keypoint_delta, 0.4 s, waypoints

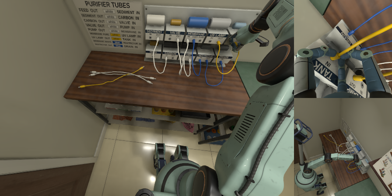R 525 378 577, 14 90 42, -96 23 -17, 8, tips 0 -25 131, 5 -2 131, -5 -2 131. Base. Head 6 60. Camera 566, 0 87 50, 100 0 0

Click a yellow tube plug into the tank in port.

R497501505496501498504499499t500500512i494501506m500504508 E500500
